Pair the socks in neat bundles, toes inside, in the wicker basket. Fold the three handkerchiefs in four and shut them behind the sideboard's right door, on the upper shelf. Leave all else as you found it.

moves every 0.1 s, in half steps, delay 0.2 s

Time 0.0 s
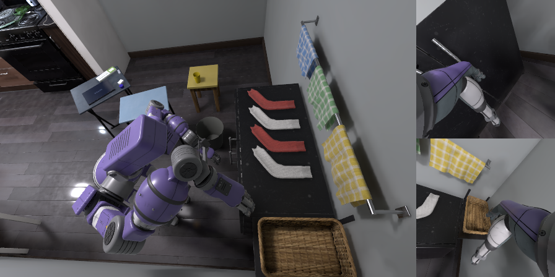C558 R498654289500600500589500455096t515488623i521606624m504606625r487607622e422643262 L461785384500600500411500545096t515512623i521394624m504394625r487393622e385721444

hold
R500496500 L500496500
R497486501e497486503 L500488500e496494499
R497474501e494472504 L500476500e494486498
R497462501e493462506 L500464500e494478498
R500456500e494456510 L500456500e496470500
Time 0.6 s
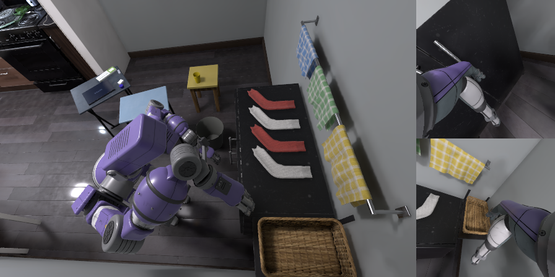C558 R497651289500600500589500455096t515488623i521606624m504606625r487607622e421640263 L461782384500600500411500545096t515512623i521394624m504394625r487393622e385719444

R500446500e492450514 L502446501e497464501
R500446500e492452514 L500446500e497464501
R499450502499500497500e493454512 L501450498e497464501
R500456500e495458509 L500458500e499466502
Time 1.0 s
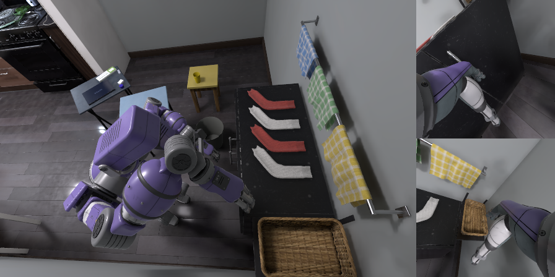C558 R497640289500600500589500455096t515488623i521606624m504606625r487607622e420630266 L461771384500600500411500545096t515512623i521394624m504394625r487393622e384712444

R500456500e494458510 L502458501e499466502
R500462500e496462509 L500462500e497470501
R500462500e496462509 L501462498499500497500e497470501
R501464498e496464509 L501462498e497470501
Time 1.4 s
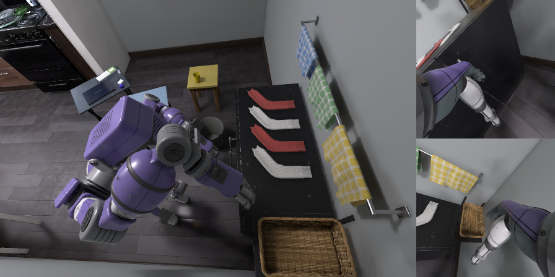C558 R497629289501600500589499455096t515488623i521606624m504606625r487607622e418621268 L461760383501600500411500545096t515512623i521394624m504394625r487393622e384705445

R500464500e496464509 L500464500500500500500e500472500
R502468501e499466508 L500468500e500474500
R502464501e499464508 L500464500e500472500
R500462500e497464507 L500462500e498470499
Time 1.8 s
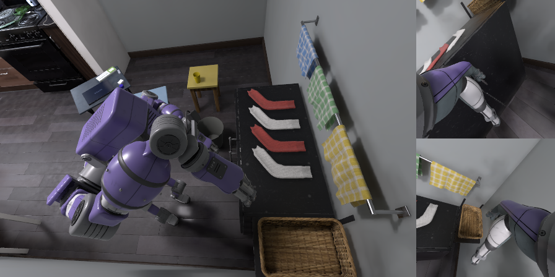C558 R497622289501600500589499455096t515488623i521606624m504606625r487607622e417613270 L461754383501600500411501545096t515512623i521394624m504394625r487393622e384699445

R500462500e497462507 L500462500e498470499
R501464498e497462507 L500464500e498470499
R501462498e496460509 L500462500e498468499
R500468500e497464507 L497466501e498472499
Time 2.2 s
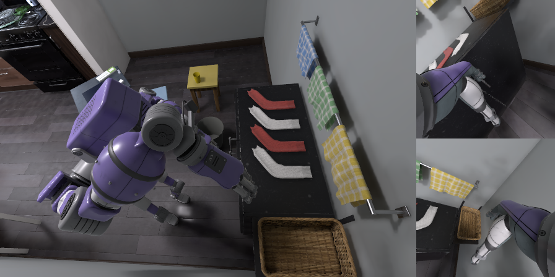C558 R497614289501600500589499455096t515488623i521606624m504606625r487607622e417605272 L462745383501600500411501545096t515512623i521394624m504394625r487393622e384692445

R502478501501500503500e499470502 L497476501e497476497
R503490499e501482498 L499488502501500503500e498484495
R503500499 L500498500
L500502500500500500500
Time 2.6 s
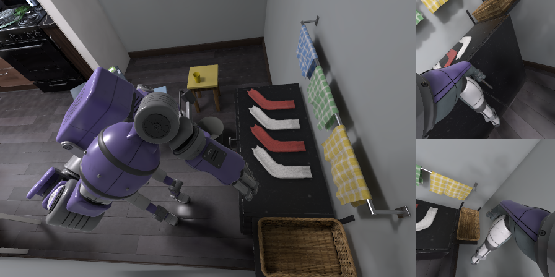C558 R497609289500600500589500455096t515488623i521606624m504606625r487607622e416598272 L461740384500600500411500545096t515512623i521394624m504394625r487393622e383687444

L500498500
hold
hold
L509490504
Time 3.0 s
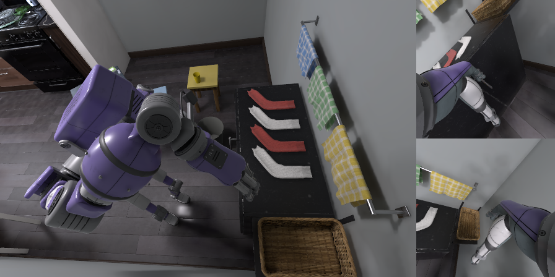C558 R498610289500600500589500455096t515488623i521606624m504606625r487607622e416599272 L461740384500600500411500545096t515512623i521394624m504394625r487393622e383687444

L522474511
L538458517
L552446520
L557436518
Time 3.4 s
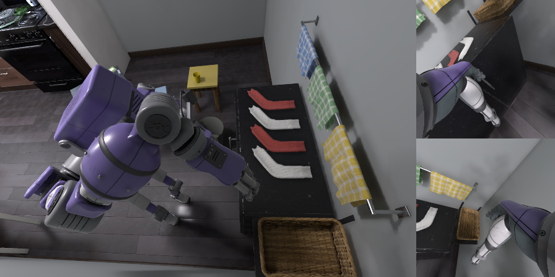C558 R498609289500600500589500455096t515488623i521606624m504606625r487607622e416599272 L465735386500600500411500545096t515512623i521394624m504394625r487393622e387685446

L558434512
L554436499
L550438492
L547438484497500497500
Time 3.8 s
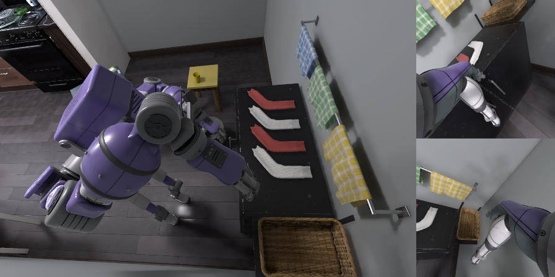C558 R498609289500600500589500455096t515488623i521606624m504606625r487607622e416599272 L478721388500600500411500545096t515512623i521394624m504394625r487393622e401680450

L545440477495500492500
L545442472495500490500
L544442470495500490500
L543442465495500490500
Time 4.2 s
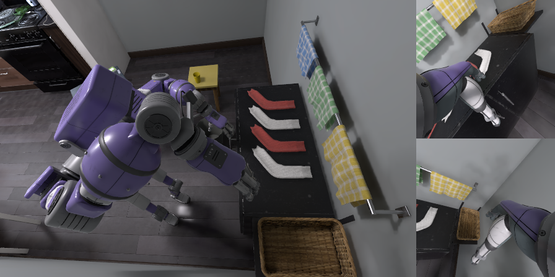C558 R498609289500600500589500455096t515488623i521606624m504606625r487607622e416599272 L488708384505600498411505545096t515512623i521394624m504394625r487393622e415676451

L543444461495500490500
L544444453494500489500
L544444448493500491500
L536450452495500492500
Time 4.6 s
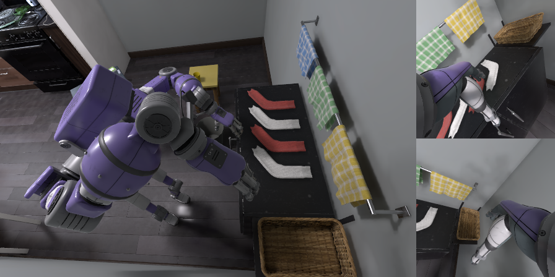C558 R498609289500600500589500455096t515488623i521606624m504606625r487607622e416599272 L498695375513599494411514544096t515512623i521394624m504394625r487393622e429666450

L528460455497500492500
L516476470498500495500
L507490488
hold
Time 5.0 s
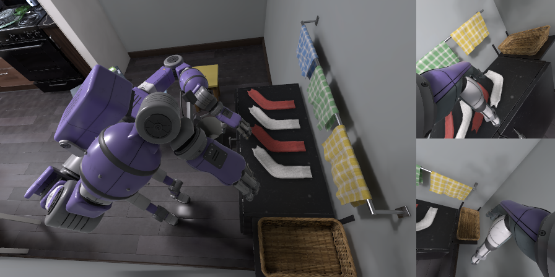C558 R498609289500600500589500455096t515488623i521606624m504606625r487607622e416599272 L505687366517598492412519544096t515512623i521394624m504394625r487393622e440651448

hold
hold
B501501501
B503504504
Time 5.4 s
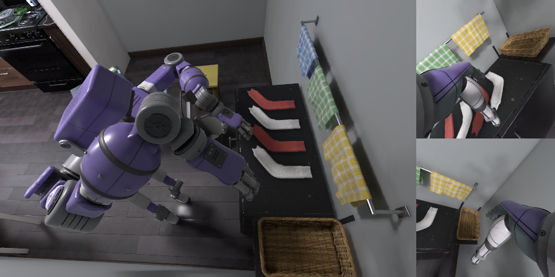C558 R498609289500600500589500455096t515488623i521606624m504606625r487607622e416599272 L505687366518598491412520544096t515512623i521394624m504394625r487393622e440650448

B505509508
B508514512
B511518516
B514522519
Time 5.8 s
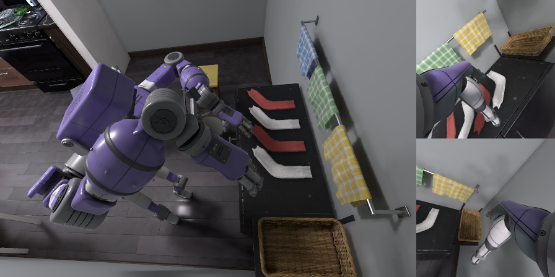C558 R503609295500600500591500458096t515488623i521606624m504606625r487607622e421599276 L509687373518598492411520541096t515512623i521394624m504394625r487393622e441650452

B516526523
B518529526
B519532528
B520534530
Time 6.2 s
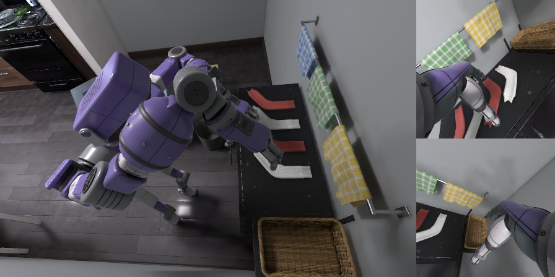C558 R518609313500600500593500464096t515488623i521606624m504606625r487607622e437599287 L518687391518598493408520535096t515512623i521394624m504394625r487393622e444650463

B521536532
B522537533
B522537533
B523538533
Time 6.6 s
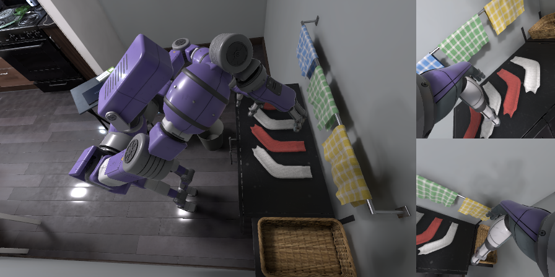C558 R534609335500600500596500473096t515488623i521606624m504606625r487607622e457599304 L527687413519598495406520527096t515512623i521394624m504394625r487393622e448650481

B523538534
B522537533
B521536533
B520534530
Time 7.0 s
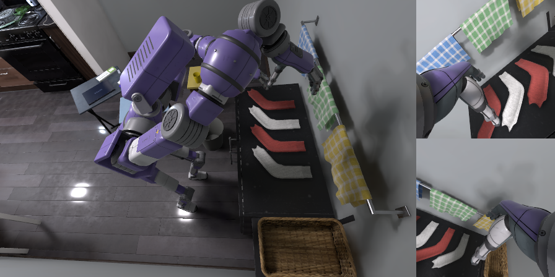C558 R550609364500600500598500483096t515488623i521606624m504606625r487607622e477599325 L536687440519598497403520517096t515512623i521394624m504394625r487393622e449650499

B519532528
B517529525
B516525523
B514522520
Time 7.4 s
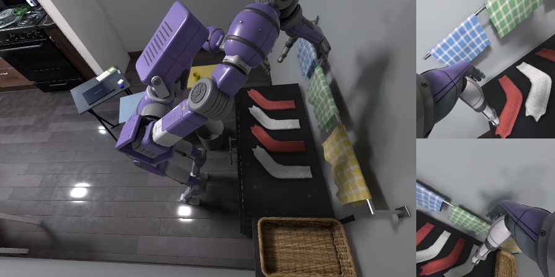C558 R561609389500600500600500491096t515488623i521606624m504606625r487607622e492599343 L540687463520598498402520509096t515512623i521394624m504394625r487393622e449650515

B511518516
B508513511
B505509508
B503504504
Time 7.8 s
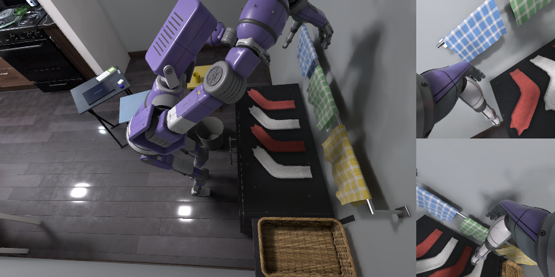C558 R567609405500600500600500496096t515488623i521606624m504606625r487607622e500599355 L542687478520598499402520504096t515512623i521394624m504394625r487393622e449650524

hold
hold
hold
hold
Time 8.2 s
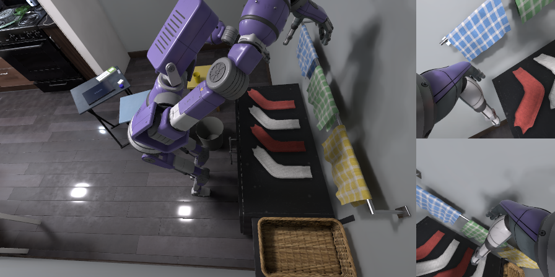C558 R568609405500600500600500497096t515488623i521606624m504606625r487607622e501599356 L542687478520598500402520503096t515512623i521394624m504394625r487393622e449650525

hold
hold
hold
R489512489499500497500
R475528477500500494500
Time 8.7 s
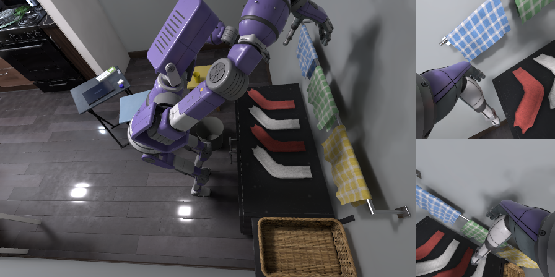C558 R568609405500600500600500497096t515488623i521606624m504606625r487607622e501599356 L542687479520598500402520503096t515512623i521394624m504394625r487393622e449650525

R463542462500500489500
R455552455500500489500
R448558452500500489500
R447558454500500489500
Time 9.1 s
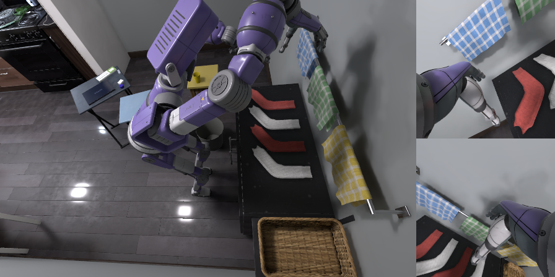C558 R561618398507600500600493497096t515488623i521606624m504606625r487607622e502602337 L542687478520598499402520503096t515512623i521394624m504394625r487393622e449650525

R449556454498500489500
R450558453498500489500
R450558453498500489500
R449558454498500489500
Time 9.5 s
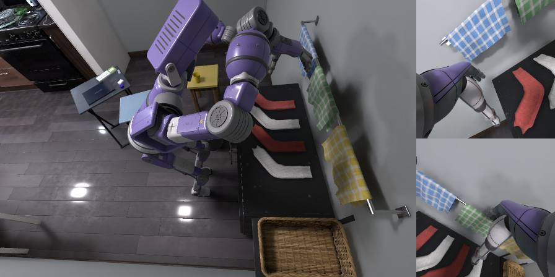C558 R551629389516599500599484496096t515488623i521606624m504606625r487607622e498608318 L542687479520598499402520503096t515512623i521394624m504394625r487393622e449650525

R449558454500500489500
R451556455500500489500
R457546462499500491500
R470534473498500495500
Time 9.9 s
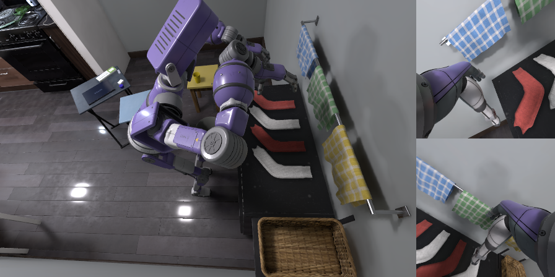C558 R541641379526597500597474496096t515488623i521606624m504606625r487607622e493615304 L542687479520598499402520503096t515512623i521394624m504394625r487393622e449650525

R484518485499500497500
hold
hold
hold
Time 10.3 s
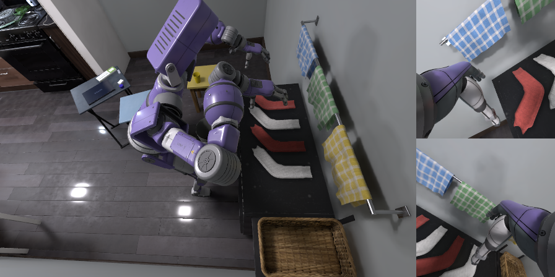C558 R536647373530595499595470496096t515488623i521606624m504606625r487607622e490618299 L542687479520598500402520503096t515512623i521394624m504394625r487393622e449650525

R499500502
R499504504504500501500
R498508510509500505500
R495512518516500508500e501504498
R492516525524502511500e500504496
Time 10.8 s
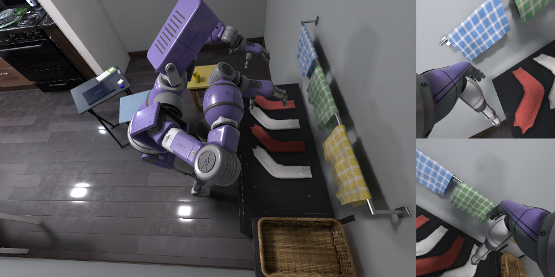C558 R535648374529596501596471496096t515488623i521606624m504606625r487607622e490619300 L542687479520598500402520503096t515512623i521394624m504394625r487393622e449650525

R488522532533502515500e500514494
R486524537540504520500e503522493
R481524544544506526500e505522493
R477520549550510530500e507528494
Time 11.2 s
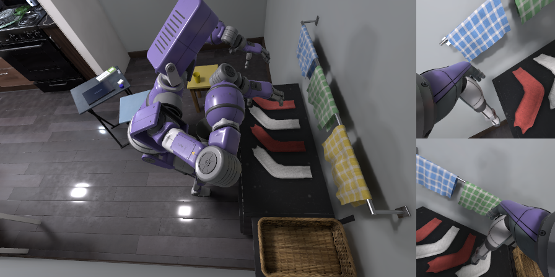C558 R533652381519596520598483490096t515488623i521606624m504606625r487607622e491621299 L542687479520598500402520503096t515512623i521394624m504394625r487393622e449650525

R471518553556512537500e505534491
R468514554561516543500e502534488
R467508558567520549500e502536490
R464498559570524557500e500536489
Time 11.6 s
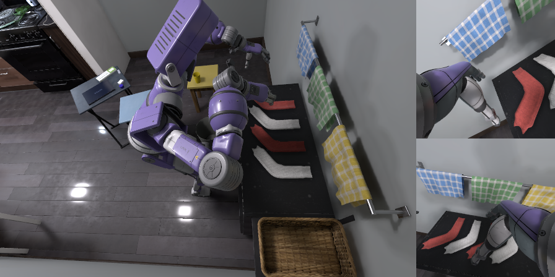C558 R526656393498584555597514481096t515488623i521606624m504606625r487607622e492627297 L542687479520598500402520503096t515512623i521394624m504394625r487393622e449650525

R466488555573528567500e498538489
R470476550574530576500e497544486
R477468543575532583500e494546487
R484458535574534591500
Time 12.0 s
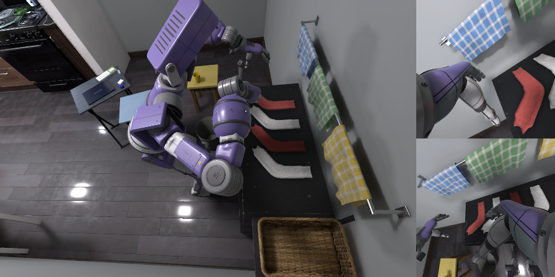C558 R518652407483540590574566485096t515488623i521606624m504606625r487607622e492636295 L542687479520598500402520503096t515512623i521394624m504394625r487393622e449651525

R495452524573534599500
R505446515576532609500
R513436510581528617500
R522428504584520616500
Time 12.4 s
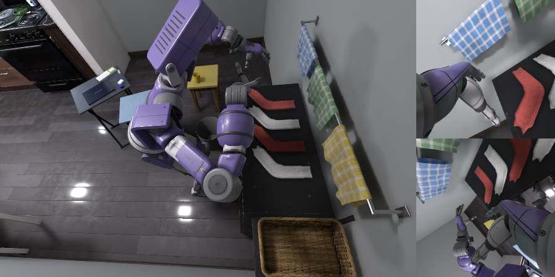C558 R516640414503479598510597521096t515488623i521606624m504606625r487607622e491646293 L542687479520598500402520503096t515512623i521394624m504394625r487393622e449651525

R530424501583512607500
R538426496583510595500
R546436488580510582500
R556452477576510581500e515540523
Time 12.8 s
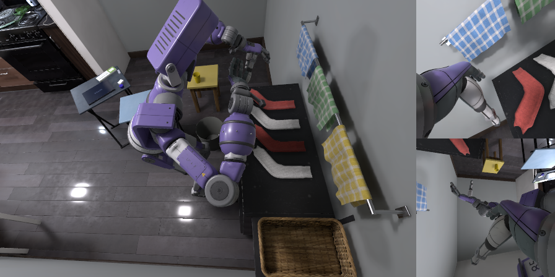C558 R523623413549449571448548571096t515488623i521606624m504606625r487607622e491655294 L542687479520598500402520503096t515512623i521394624m504394625r487393622e449651525

R565474470571512581500
R572498464567514582500
R575524461564518583500
R572548459559520581500
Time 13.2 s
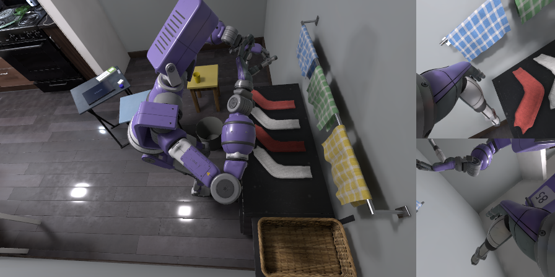C558 R538616407585464538450469581096t515488623i521606624m504606625r487607622e494662299 L542687479520598500402520503096t515512623i521394624m504394625r487393622e449650525

R565570459554522581500e508536524
R554586461551524580500e508532524
R539600466544524575500e506530524
R526610472538526575500e506532524
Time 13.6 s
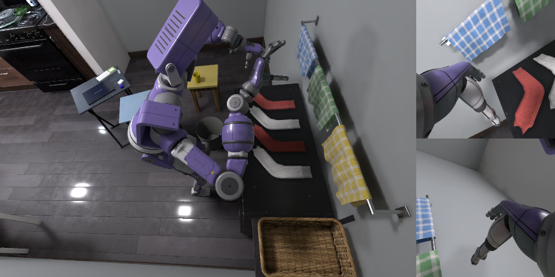C558 R555632396597518517506418556096t515488623i521606624m504606625r487607622e496670304 L542687479520598500402520503096t515512623i521394624m504394625r487393622e449650525

R510610474531526570500e505530526
R494612476527528568500e503530525
R483608478520526564500e501528524
R473600481515526560500e502524522
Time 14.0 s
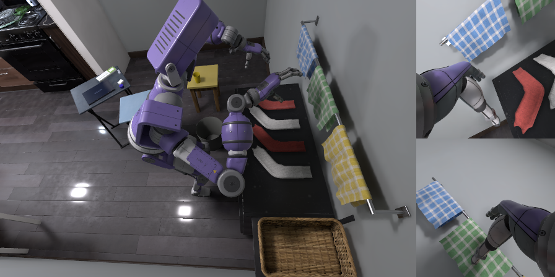C558 R558655390580558510553422533096t515488623i521606624m504606625r487607622e496677309 L542687479520598500402520503096t515512623i521394624m504394625r487393622e449650525

R466590483511524554500e501522520
R459580484507522548500e502520518
R458570486505520543500e500518517
R460558487503518537500e501516515
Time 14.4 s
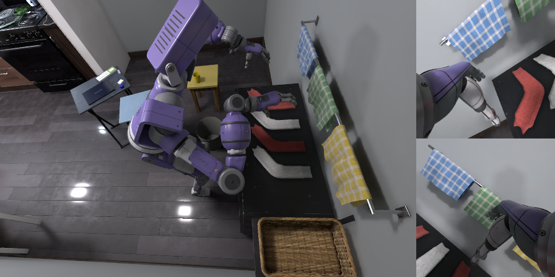C558 R551677386550586506586450513096t515488623i521606624m504606625r487607622e495682313 L542687479520598500402520503096t515512623i521394624m504394625r487393622e449650525

R462548487498514532500
R466538489498512527500
R473526492498510521500
R479522494498508516500
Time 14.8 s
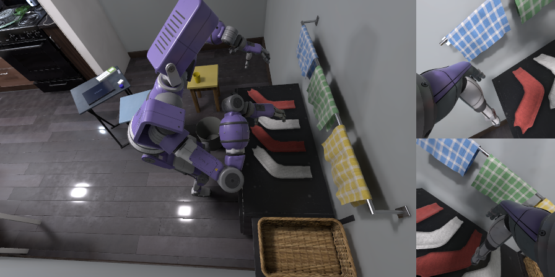C558 R541690382526597501597474501096t515488623i521606624m504606625r487607622e495686316 L542687479520598500402520503096t515512623i521394624m504394625r487393622e449650525

R484516496498504510500
R493508497500502506500
hold
hold
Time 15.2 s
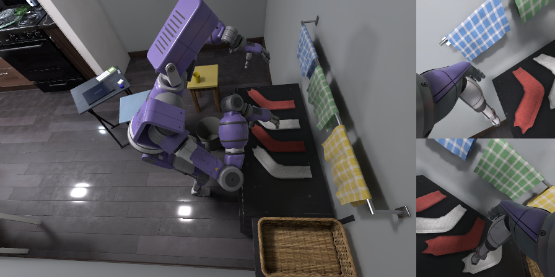C558 R536695381515599500599485496096t515488623i521606624m504606625r487607622e495687317 L542687479520598500402520503096t515512623i521394624m504394625r487393622e449650525

hold
L499502502
L499508504501502503500
L495516507500502504500
